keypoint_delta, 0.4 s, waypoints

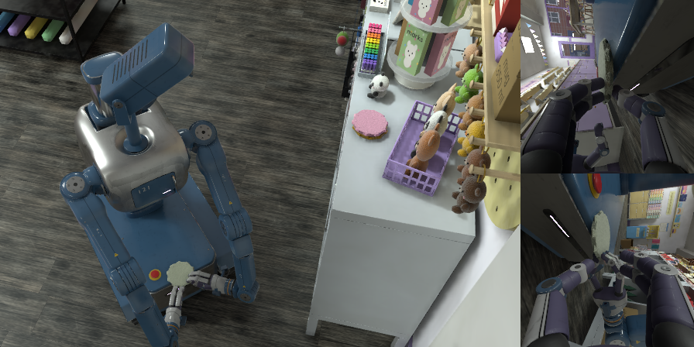R -280 1907 868, 9 27 96, 3 -96 27, 36, tips 0 -27 146, 12 26 147, -12 26 147. L -244 1944 946, -95 18 26, 17 98 -4, 7, tips 0 13 146, 12 -11 146, -12 -11 146. Camera 2216, 1 80 60, 100 -1 0

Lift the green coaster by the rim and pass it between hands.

R500500500500496501500505499t500500500i500500500m500500500 L500500500506533498494468501t500517499i500482500m500482500
